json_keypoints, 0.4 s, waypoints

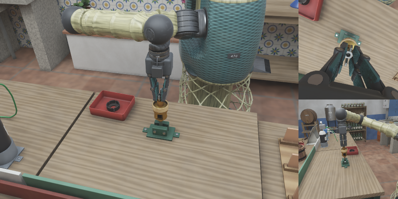R 588 -383 194, -1 0 -100, 24 97 0, 15. Camera 1334 -430 754, -79 1 -62, 5 100 -4
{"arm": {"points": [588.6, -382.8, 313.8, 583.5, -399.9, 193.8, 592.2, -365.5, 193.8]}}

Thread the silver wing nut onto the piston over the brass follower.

{"arm": {"points": [589.7, -382.3, 311.3, 579.8, -387.2, 191.4, 597.3, -377.7, 191.2]}}
